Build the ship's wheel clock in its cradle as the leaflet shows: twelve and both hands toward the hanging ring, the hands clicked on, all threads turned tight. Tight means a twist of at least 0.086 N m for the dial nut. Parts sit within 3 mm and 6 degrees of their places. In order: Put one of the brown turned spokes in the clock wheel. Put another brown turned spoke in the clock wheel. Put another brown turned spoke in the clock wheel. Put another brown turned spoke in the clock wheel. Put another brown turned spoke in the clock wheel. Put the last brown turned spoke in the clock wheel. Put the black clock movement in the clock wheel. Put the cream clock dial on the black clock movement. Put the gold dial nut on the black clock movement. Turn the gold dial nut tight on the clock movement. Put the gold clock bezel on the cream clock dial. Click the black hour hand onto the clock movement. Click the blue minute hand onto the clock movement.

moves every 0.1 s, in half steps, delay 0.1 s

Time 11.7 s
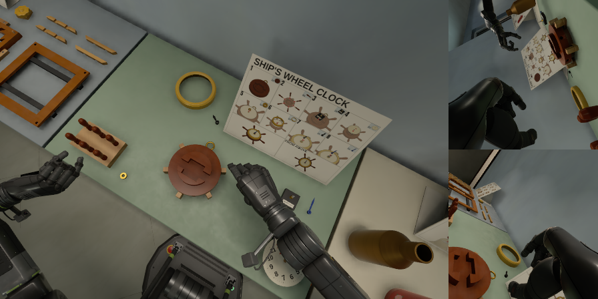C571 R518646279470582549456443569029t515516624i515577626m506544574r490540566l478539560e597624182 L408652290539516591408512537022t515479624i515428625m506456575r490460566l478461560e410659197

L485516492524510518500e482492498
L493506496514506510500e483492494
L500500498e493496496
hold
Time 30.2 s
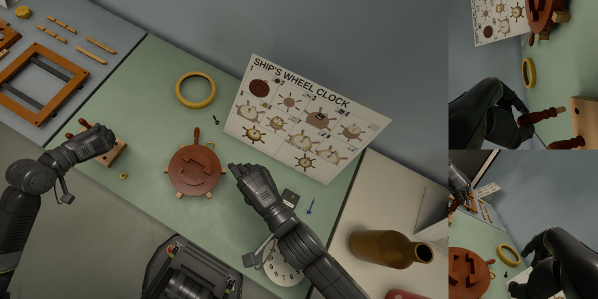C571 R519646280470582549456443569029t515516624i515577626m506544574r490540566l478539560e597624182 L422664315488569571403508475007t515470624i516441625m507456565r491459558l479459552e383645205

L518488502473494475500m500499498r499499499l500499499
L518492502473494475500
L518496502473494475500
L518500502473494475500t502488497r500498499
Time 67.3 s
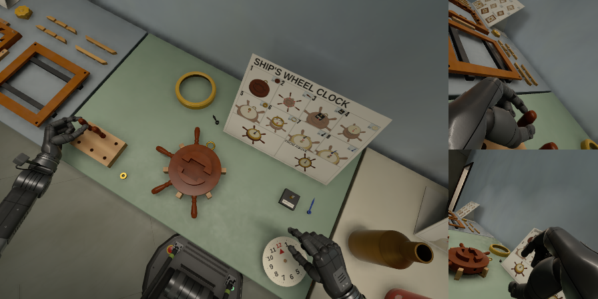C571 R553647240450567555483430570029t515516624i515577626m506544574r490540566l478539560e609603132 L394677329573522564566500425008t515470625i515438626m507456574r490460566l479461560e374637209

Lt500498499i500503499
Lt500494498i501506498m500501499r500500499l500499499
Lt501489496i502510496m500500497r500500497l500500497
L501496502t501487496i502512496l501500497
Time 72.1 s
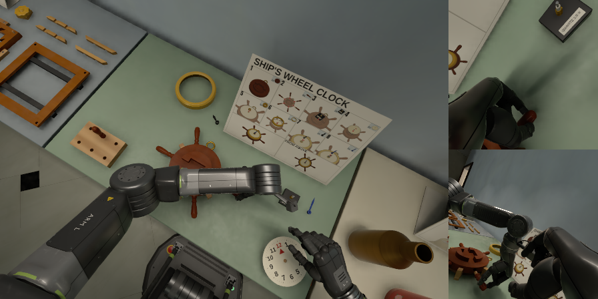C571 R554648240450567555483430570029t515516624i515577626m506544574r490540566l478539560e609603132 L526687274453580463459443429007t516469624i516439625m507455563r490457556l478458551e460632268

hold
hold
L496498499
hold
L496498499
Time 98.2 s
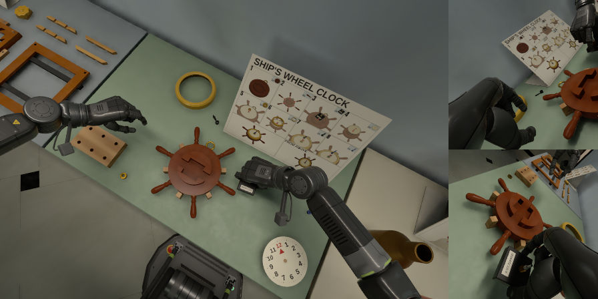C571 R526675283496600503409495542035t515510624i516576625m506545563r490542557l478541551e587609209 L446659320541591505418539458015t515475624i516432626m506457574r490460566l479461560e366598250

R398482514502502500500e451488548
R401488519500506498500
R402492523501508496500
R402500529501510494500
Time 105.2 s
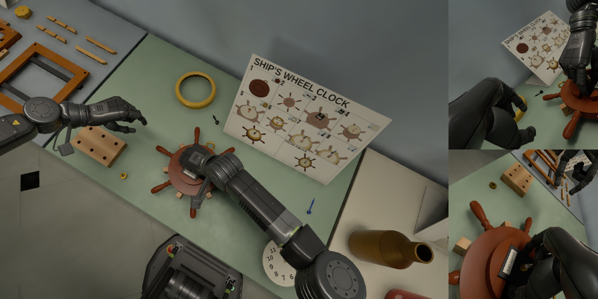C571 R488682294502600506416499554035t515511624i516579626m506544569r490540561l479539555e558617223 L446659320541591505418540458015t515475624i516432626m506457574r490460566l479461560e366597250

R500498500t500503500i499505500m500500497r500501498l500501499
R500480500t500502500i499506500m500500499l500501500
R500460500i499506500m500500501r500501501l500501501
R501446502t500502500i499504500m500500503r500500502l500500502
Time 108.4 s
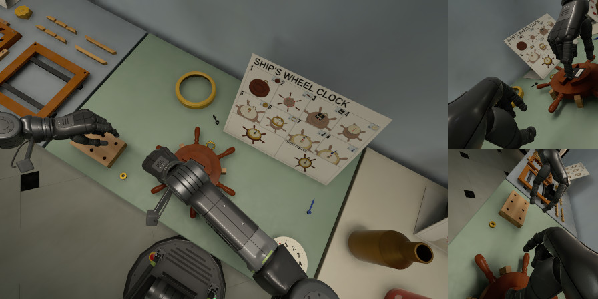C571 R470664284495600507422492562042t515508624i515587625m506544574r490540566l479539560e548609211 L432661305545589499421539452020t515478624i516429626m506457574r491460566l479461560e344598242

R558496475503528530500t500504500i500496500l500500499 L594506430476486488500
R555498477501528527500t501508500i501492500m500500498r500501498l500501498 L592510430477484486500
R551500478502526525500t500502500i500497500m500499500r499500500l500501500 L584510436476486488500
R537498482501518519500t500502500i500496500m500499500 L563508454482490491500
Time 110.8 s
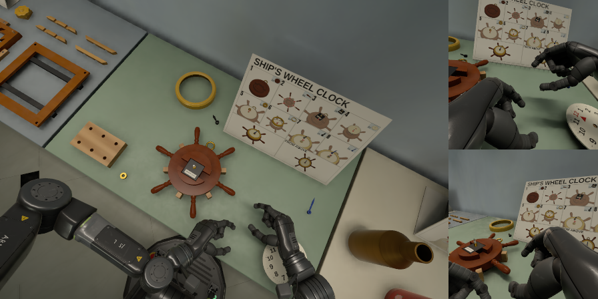C571 R539669252434564540526469592029t515516624i515577625m506543574r490540566l478539559e587606151 L521679237575565491482507402029t515484624i515422626m506457574r491460566l479461560e411640257

R586520451490506516500 L576526436489476501500e602554429
R594524445488502516500 L584528428491474504500e612550414
R594526445484496513500e508462500 L578528433493476504500e602538412
R592530447482490508500e504478501 L547516458495484503500e564520440
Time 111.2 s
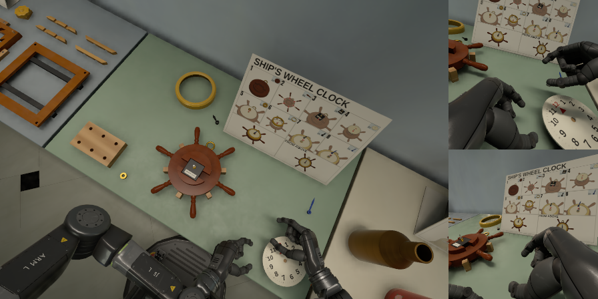C571 R557673242429560536529479593029t515516624i515577625m506543574r490540566l478539559e590596149 L536685225575566499498501400029t515484624i515422626m506457574r490460566l479461560e433650241

R585530449481484503500e501494504 L512504486
R582532450482478500500e498506516
R580536450481472495500e494520523
R578538451481468493500e488532530
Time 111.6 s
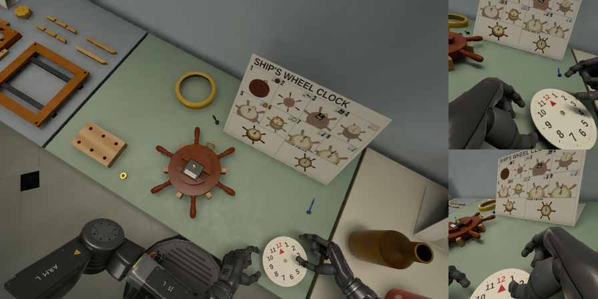C571 R577682229425564513512493599029t515516624i515577625m506543574r490540566l478539559e590597152 L538686223574567500500500400029t515484624i515422626m506457574r490460566l479461560e435651238

R569536455481470493500e485544533 L500498500
R540522471489480495500 L500498500
R513506489
hold
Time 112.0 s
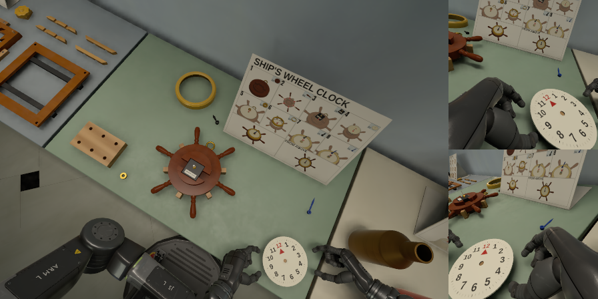C571 R585686223425566500500500600029t515516624i515577625m506543574r490540566l478539559e588603157 L538686223574567500500500400029t515484624i515422626m506457574r491460566l479461560e435651238

hold
hold
hold
R498496501 L498500501
L495500503
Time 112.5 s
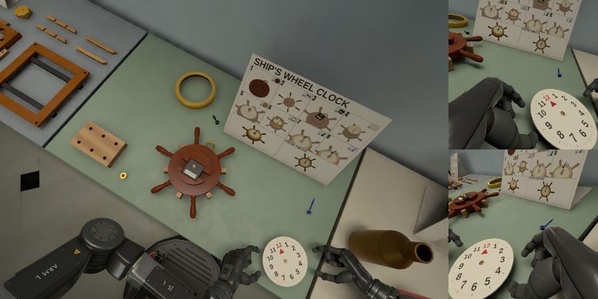C571 R585686224426567500500500600029t515516624i515577625m506543574r490540566l478539559e588603157 L538686224574567500500500400029t515484624i515422626m506457574r490460566l479461560e435651238

R496496501
hold
hold
hold
R490524500 L503522497
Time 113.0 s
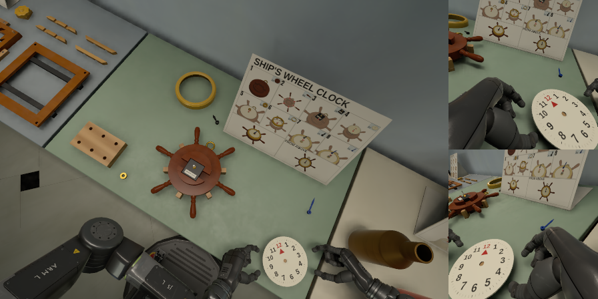C571 R585686224426567500500500600029t515516624i515577625m506543574r490540566l478539559e588603157 L538686224574567500500500400029t515484624i515422626m506457574r490460566l479461560e435651238

R482546500498498500500 L507544496
R478536499 L513536497
R477508501 L516510500
R476498498 L519498499e524494496
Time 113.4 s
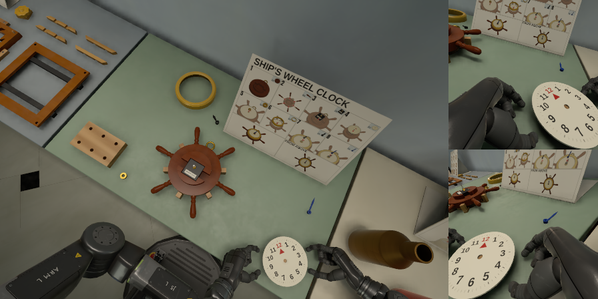C571 R582693224426567499499500600029t515516624i515577625m506543574r490540566l478539559e586607159 L540693223574567500500500400029t515484624i515422626m506457574r491460566l479461560e437652235

R478498499 L516496500
L510496500
R494496500
R496490501 L498494501
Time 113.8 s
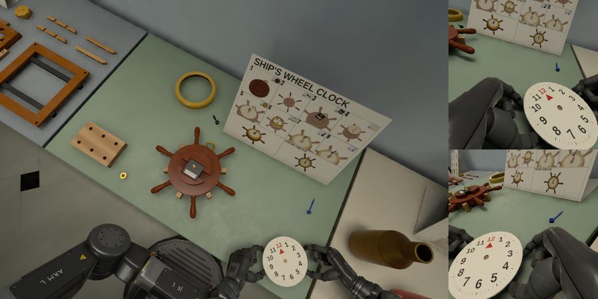C571 R578693224426567499499500600029t515516624i515577625m506543574r490540566l478539559e587606157 L544692223574567500500500400029t515484624i515422626m506457574r490460566l479461560e440651235

R498484500 L496486501
R498476500 L498476500
R498470500 L499470498
R498466500 L498466500
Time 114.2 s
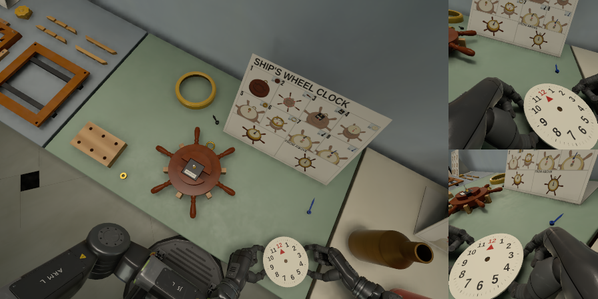C571 R578688224426567499499500600029t515516624i515577625m506543574r490540566l478539559e588602155 L544688223574567500500500400029t515484624i515422626m506457574r490460566l479461560e439651235

R498468500 L498468500e506492508
R498478500 L498480500e509494506
hold
L498498500
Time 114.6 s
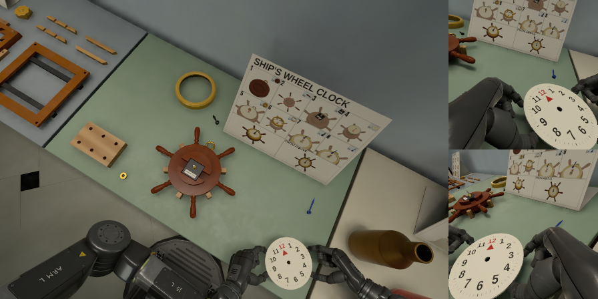C571 R578684224426567499499500600029t515516624i515577625m506543574r490540566l478539559e589599154 L543684223574567500500500400029t515484624i515422626m506457574r490460566l479461560e440650237

hold
hold
hold
R496472501500502500500 L495472503
R488448505500504500500 L489450510500502500500
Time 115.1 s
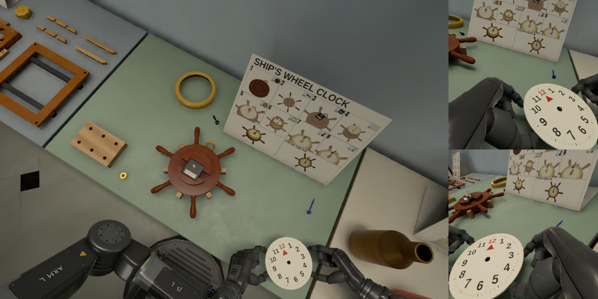C571 R578684224426567499499501600029t515516624i515577625m506543574r490540566l478539559e589598153 L543684223574567500500500400029t515484624i515422626m506457574r491460566l479461560e440650237

R470452519500510498500 L471454534500510500500i501501500e470480548
R451472533500516500500 L453472558500518500500e439472571
R440484543502520500500 L442484574500520500500e419466577
R437488546502522500500 L439490578500522500500e412462573
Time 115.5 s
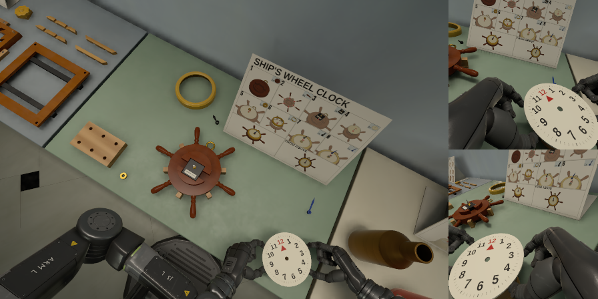C571 R570676230426567507510500600029t515516624i515577625m506543574r490540566l478539559e590593148 L535676234574567493490500401029t515484624i515423626m506457574r490460566l479461560e428644250

R436490544500524500500 L442492576500522498500e411454569
R436490542500524500500 L443492572502522499500e413448561
R436490542502522500500 L441490572502522500500e413442553
R433492545502522500500 L440490574500524500500i499500500e413438544
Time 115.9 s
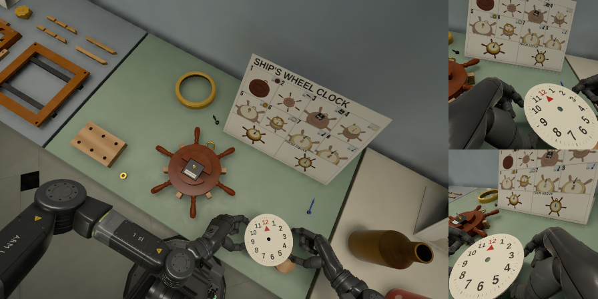C571 R558674239428567518525500597029t515516624i515577625m506543574r490540566l478539559e590594148 L524675247572567483476501403029t515484624i515423626m506457574r490460566l479461560e409634263

R431492545502522500500 L442490574500522500500e419436536
R429490544502522499500 L440492576500522500500e425434529
R429490544500522498500 L440492576500522500500e432432524
R429492546500522500500 L440492574500522500500e439432520
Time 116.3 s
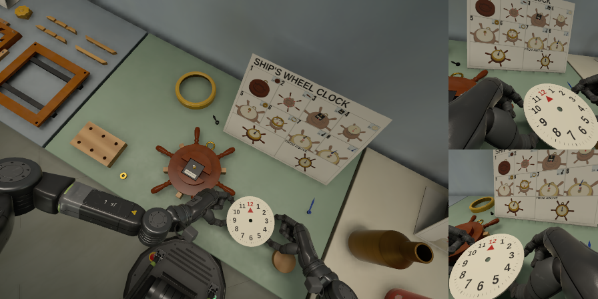C571 R542673251432567531541499591029t515516624i515577625m506543574r490540566l478539559e588604149 L511673265567568470459501409029t515484624i515423626m506457574r490460566l479461560e393620270

R429492546502524500500e472572520 L443490572502524500500e451432517
R426492548502524500500e468572529 L442490574502524500500e463430518
R428490548502524500500e463568540 L443490572500522498500e477430517
R426492548502522500500 L442492574500522500500
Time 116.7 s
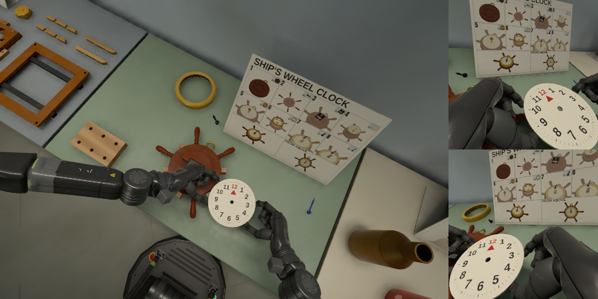C571 R529672260437566541554499584029t515516624i515577625m506543574r490540566l478539559e582619156 L500672278562568461446502416029t515484624i515423626m506457574r491460566l479461560e385605273

R424490549502522500500 L442490574500522500500i501500500
R422492549500522500500 L443490572500522500500
R424492549500524498500e438552569 L443490570500522500500
R424492549502522499500e433546572 L445490571502522500500
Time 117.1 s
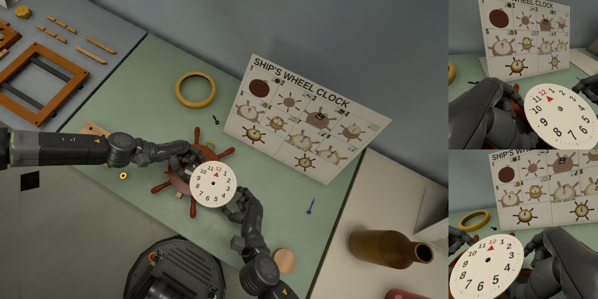C571 R513670271445566551567499574029t515516624i515577625m506543574r490540566l478539559e570631168 L487670294556568452433502426029t515484624i515423626m506457574r491460566l479461560e386594276

R427498546502520500500e428542567 L449496566502522500500
R439506538500518500500e431536553 L458506551500518500500
R464516522500512500500e452526529 L476518529500512500500
R488526505e476516506 L492528508
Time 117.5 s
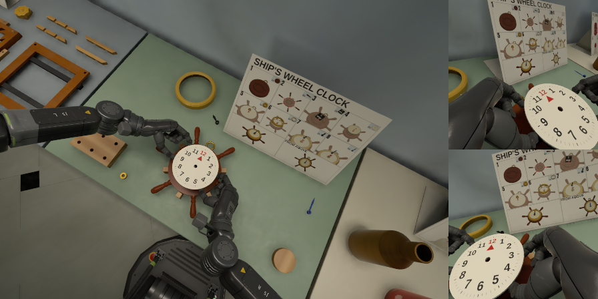C571 R499671281452566559577498564029t515516624i515577625m506543574r490540566l478539559e556639179 L477671307549568445423503436029t515484624i515422626m506457574r491460566l479461560e390594277

R501520496 L503518497
L503504495
Li499501500
hold
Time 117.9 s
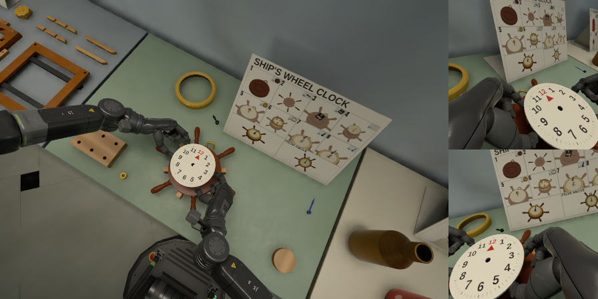C571 R499674281453566559577498563029t515516624i515577625m506543574r490540566l478539559e555640179 L477674308548568444423502437029t515484624i515422626m506457574r490460566l479461560e391596277

hold
R500498498
hold
R503498497 L503496495
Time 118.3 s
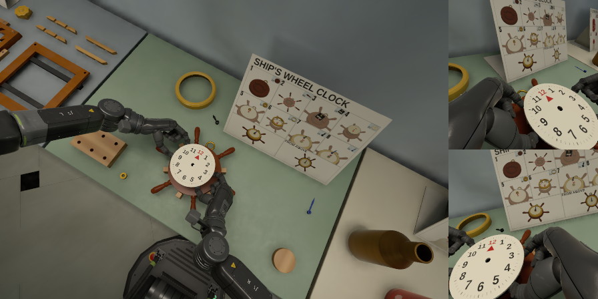C571 R499674281453566559577498564029t515516624i515577625m506543574r490540566l478539559e555640179 L476674308548568444423502437029t515484624i514423626m506457574r491460566l479461560e391596277

Li501500499
L501496496
hold
hold
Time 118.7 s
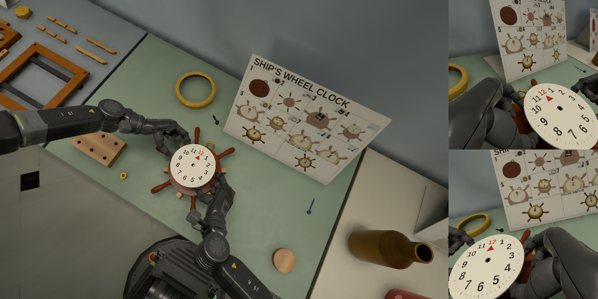C571 R499674281453566559577498564029t515516624i515577625m506543574r490540566l478539559e556640179 L477674307548568444423502437029t515484624i515423625m506457574r490460566l479461560e391596277

R499500498504504499500 L504496501504504501500
R497504495506508500500 L507498504504508499500i500500501
R497512495504508499500t500500501 L506506501504506499500
R500516498 L502516500
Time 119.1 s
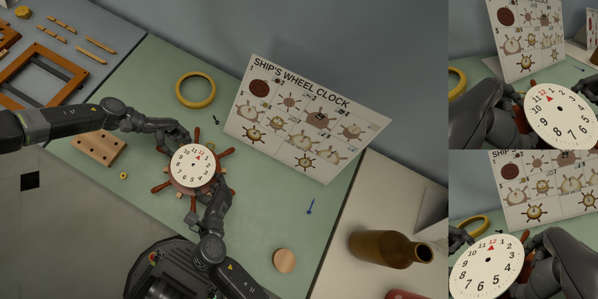C571 R499676281456564563580496560029t515516624i515577625m506543574r490540566l478539559e553642178 L478675308546569444420504440029t515484624i515422625m506457574r490460566l479461560e393597278

R500520498 L500520498
R500518498t500501499 L501520496
R500512498
L500502498
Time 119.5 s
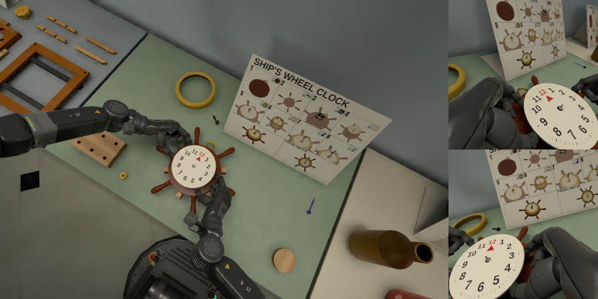C571 R499680281456564563580496560029t515517624i515577625m506543574r490540566l478539559e552644177 L477679308546569444420504440029t515484624i515422626m506457574r490460566l479461560e395600277

Li500501500
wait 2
R501498496 L500498498500502500500
R499500496
R501502496 L501502496
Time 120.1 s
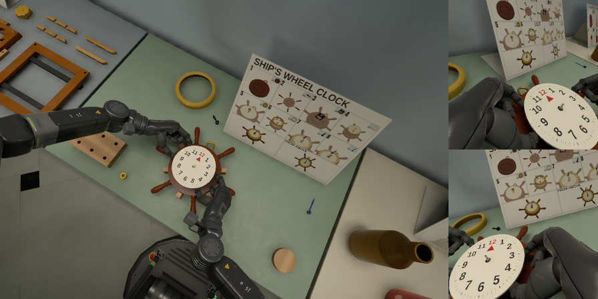C571 R499680281456564563580496560029t515517624i515577625m506543574r490540566l478539559e551644177 L477679308546569444420504440029t515484624i515423626m506457574r490460566l479461560e395601277

R500504498 L499506496
R500506498 L500506498
R500506498e501498504 L500506498
hold
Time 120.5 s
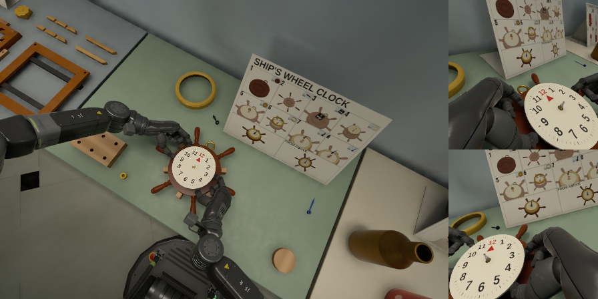C571 R499682281456564563580496560029t515517624i515577625m506543574r490540566l478539559e551644177 L477681308545569444420504440029t515484624i515423626m506457574r490460566l479461560e396602277

hold
R499498496
hold
R500500498
